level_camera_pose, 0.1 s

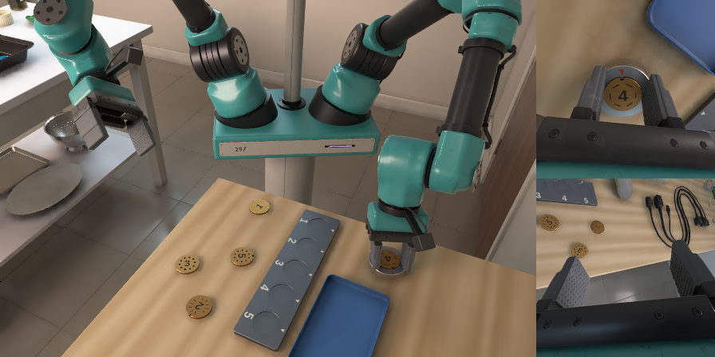R -234 388 568, 45 49 -75, -45 -60 -66, 94. L 226 604 504, -2 95 -30, -100 0 7, 44. Camera 637, 0 63 77, 100 0 0
R441597392545549425455440434094 L556651376498595470400500507044

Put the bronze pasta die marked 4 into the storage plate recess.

L556650376498595470400500507034
